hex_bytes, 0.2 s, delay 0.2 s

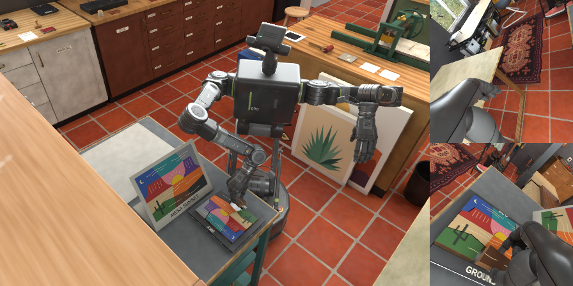R 115 1119 848, 0 100 0, -76 0 -65, 15, tips 15 25 124, 15 66 125, 7 45 63, -10 43 56, -22 41 51. L 564 871 907, 0 100 0, 14 0 99, 96, tips 15 12 123, 21 -106 124, 4 -106 125, -13 -107 122, -28 -104 102. Base. Camera 1913, 1 68 73, 100 -1 0

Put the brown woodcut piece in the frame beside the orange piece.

7F07FE801800800800FF0800800800800800800800800800800800800800800800800800800800800800000800800800800800800800800800800800800800800800800800800
